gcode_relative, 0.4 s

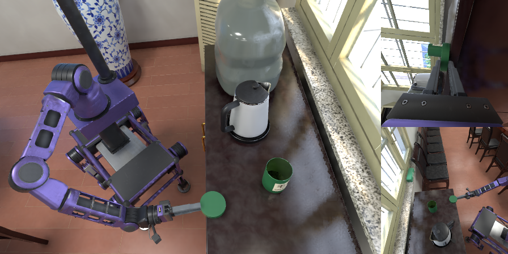R 591 41 11, 57 82 -1, 0 -1 -100, 19. Camera 828 -73 835, -50 33 -80, 68 72 -13

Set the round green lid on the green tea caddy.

G91 G1 X1.0 Y2.6 Z11.1 A0.0 B0.0 C0.0 S0.0
